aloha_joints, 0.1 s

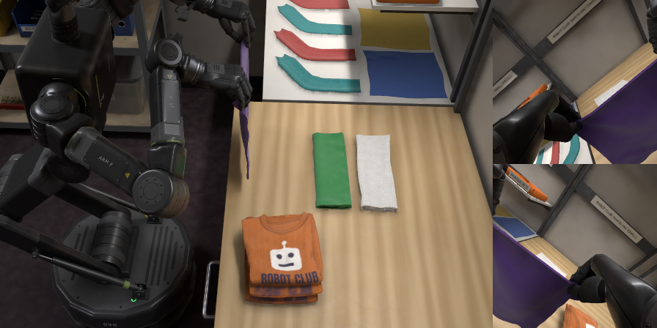R joints 87 37 -51 132 47 -106 65, 457 -117 1116, 38 4 -93, 92 10 38, 0, tips 16 43 125, 22 53 126, 3 49 126, -13 47 122, -28 48 110. L joints 116 46 -83 131 58 -86 80, 458 114 1118, 37 -4 -93, -92 10 -38, 0, tips 16 -42 124, 22 -51 126, 3 -46 125, -13 -47 122, -28 -49 109. Torso joints 248. Base. Camera 514 -1153 2009, -3 68 -74, 100 4 0
[2.025, 0.800, -1.448, 2.283, 1.010, -1.505, 1.393, 0.00, 0.016, -0.042, 0.124, 0.022, -0.051, 0.126, 0.003, -0.046, 0.125, -0.013, -0.047, 0.122, -0.028, -0.049, 0.109, 1.521, 0.652, -0.887, 2.295, 0.815, -1.846, 1.127, 0.00, 0.016, 0.043, 0.125, 0.022, 0.053, 0.126, 0.003, 0.049, 0.126, -0.013, 0.047, 0.122, -0.028, 0.048, 0.110, 0.248, 0.000, 0.000, 0.000]

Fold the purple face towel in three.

[2.025, 0.801, -1.448, 2.283, 1.010, -1.504, 1.392, 0.00, 0.022, -0.083, 0.097, 0.018, -0.023, 0.110, 0.006, -0.034, 0.118, -0.013, -0.047, 0.122, -0.028, -0.049, 0.109, 1.521, 0.653, -0.887, 2.295, 0.816, -1.846, 1.126, 0.00, 0.022, 0.088, 0.096, 0.019, 0.027, 0.112, 0.006, 0.034, 0.117, -0.013, 0.047, 0.122, -0.028, 0.048, 0.110, 0.248, 0.000, 0.000, 0.000]
